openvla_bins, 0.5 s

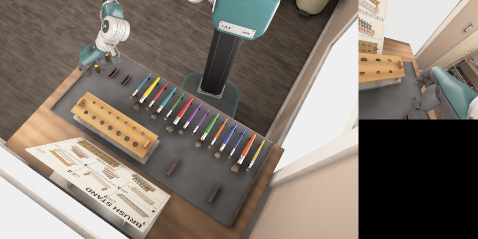R -316 -180 1068, -7 40 91, -96 21 -16, 28, tips 15 24 124, 23 68 125, 6 68 125, -10 41 66, -21 39 60. Base. Camera 1083, 6 -38 -92

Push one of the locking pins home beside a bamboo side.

106 84 176 125 150 179 63 127 126 129 128 129 129 128 130 129 128 128 129 128 128 129 128 128 128
